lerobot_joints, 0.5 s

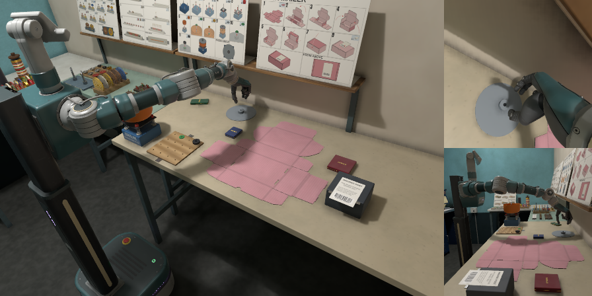R joints 95 28 -116 47 89 -43 35, 784 -249 85, 0 0 -100, 99 -15 0, 44, tips 15 17 124, 24 76 126, 6 76 125, -10 41 66, -21 39 60. Torso joints 655. Base. Camera -347 -1079 834, 60 53 -60, 60 -79 -9
{"j1.pos": 95.1, "j2.pos": 28.1, "j3.pos": -116.5, "j4.pos": 46.8, "j5.pos": 89.3, "j6.pos": -42.8, "j7.pos": 34.8, "grip.pos": 46, "thumb_x.pos": 15.2, "thumb_y.pos": 16.8, "thumb_z.pos": 124.0, "index_x.pos": 23.9, "index_y.pos": 76.2, "index_z.pos": 125.5, "middle_x.pos": 6.3, "middle_y.pos": 76.1, "middle_z.pos": 125.3, "ring_x.pos": -9.7, "ring_y.pos": 40.6, "ring_z.pos": 65.8, "little_x.pos": -21.5, "little_y.pos": 39.3, "little_z.pos": 59.6, "t1.pos": 655.0, "forward.pos": 0.0, "left.pos": 0.0, "turn_left.pos": 0.0}

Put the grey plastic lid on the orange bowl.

{"j1.pos": 90.0, "j2.pos": 27.0, "j3.pos": -116.0, "j4.pos": 44.5, "j5.pos": 87.1, "j6.pos": -39.0, "j7.pos": 36.1, "grip.pos": 46, "thumb_x.pos": 15.4, "thumb_y.pos": 16.8, "thumb_z.pos": 123.9, "index_x.pos": 24.1, "index_y.pos": 77.0, "index_z.pos": 125.5, "middle_x.pos": 5.8, "middle_y.pos": 76.2, "middle_z.pos": 125.5, "ring_x.pos": -9.7, "ring_y.pos": 40.7, "ring_z.pos": 65.3, "little_x.pos": -21.3, "little_y.pos": 39.3, "little_z.pos": 59.6, "t1.pos": 655.0, "forward.pos": -0.1, "left.pos": 0.1, "turn_left.pos": 0.0}
